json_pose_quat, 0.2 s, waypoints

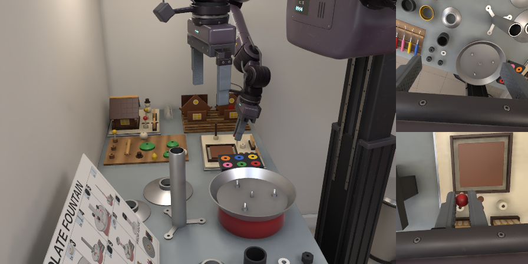R 209 -214 103, 25 -7 -97, -27 -96 0, 16. L 473 170 427, 0 0 -100, 0 -100 0, 110. Base. Camera 741 804 665, -32 -84 -43, -93 36 0
{"right": {"position": [0.209, -0.214, 0.103], "rotation": [0.016, 0.982, -0.136, 0.127], "gripper": 0.016}, "left": {"position": [0.473, 0.170, 0.427], "rotation": [0.001, -1.000, 0.000, 0.001], "gripper": 0.110}, "base": [0.000, 0.000, 0.000]}

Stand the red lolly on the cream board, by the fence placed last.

{"right": {"position": [0.186, -0.198, 0.095], "rotation": [0.015, 0.982, -0.136, 0.130], "gripper": 0.011}, "left": {"rotation": [0.000, -1.000, 0.000, 0.001]}}
